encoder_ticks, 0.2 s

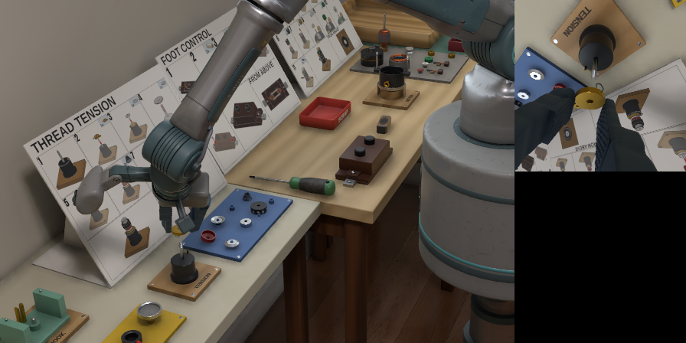R joints -55 55 85 138 -54 -39, 493 419 118, 40 -38 -84, 81 58 12, 28. Torso joints 262. Camera -345 1442 915, 47 -74 -47, -86 -51 -5
1427,2670,3018,3615,1437,1600,28,262

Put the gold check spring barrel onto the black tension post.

1422,2677,3005,3620,1434,1606,22,262
